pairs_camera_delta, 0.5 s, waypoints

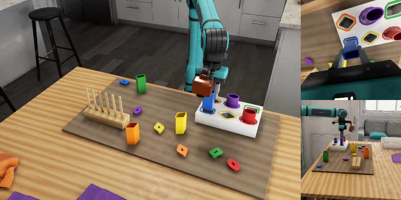R 230 -23 1107, 4 81 59, 90 23 -38, 41. Camera 1652, -4 -81 -59

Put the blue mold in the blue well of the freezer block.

position x=+2 y=+33 z=+24 rotation rx=-0.2 ry=+0.7 rz=+0.3 grip=-10
